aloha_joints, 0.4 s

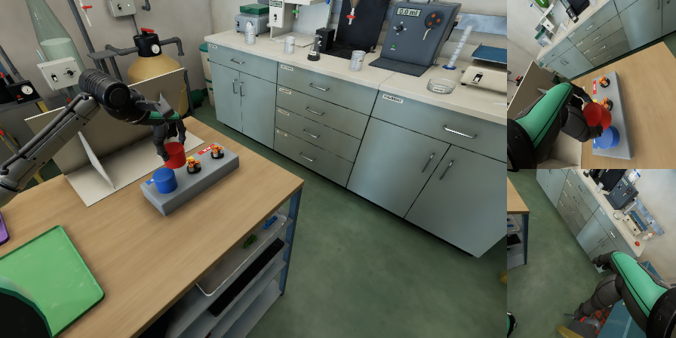R joints 35 112 -26 137 84 -54 44, 381 -321 257, -1 0 -100, 100 0 -1, 96, tips 15 -12 123, 21 106 124, 4 106 125, -13 107 122, -28 104 102. L joints 24 57 -8 106 53 -77 14, 511 367 166, 0 2 -100, -100 7 0, 32, tips 15 -15 125, 15 -79 125, 6 -45 62, -10 -42 56, -22 -42 51. Torso joints 328. Base. Head 17 39. Camera 103 26 532, 71 23 -66, 30 -96 -1
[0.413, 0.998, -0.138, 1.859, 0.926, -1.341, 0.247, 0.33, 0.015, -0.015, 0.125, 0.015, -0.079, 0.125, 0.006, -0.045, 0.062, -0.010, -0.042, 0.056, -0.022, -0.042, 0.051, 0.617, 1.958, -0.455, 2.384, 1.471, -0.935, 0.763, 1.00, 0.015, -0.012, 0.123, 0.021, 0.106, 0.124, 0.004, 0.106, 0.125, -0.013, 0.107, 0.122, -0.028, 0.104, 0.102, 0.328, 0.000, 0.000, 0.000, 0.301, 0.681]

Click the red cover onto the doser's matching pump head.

[0.835, 0.735, -0.392, 1.385, 0.981, -1.305, -0.197, 0.17, 0.016, -0.029, 0.123, 0.017, -0.064, 0.123, 0.006, -0.044, 0.063, -0.011, -0.043, 0.056, -0.021, -0.042, 0.051, 0.619, 1.959, -0.457, 2.384, 1.474, -0.933, 0.761, 1.00, 0.015, -0.012, 0.123, 0.021, 0.106, 0.124, 0.004, 0.106, 0.125, -0.013, 0.107, 0.122, -0.028, 0.104, 0.102, 0.328, 0.000, 0.000, 0.000, 0.300, 0.680]
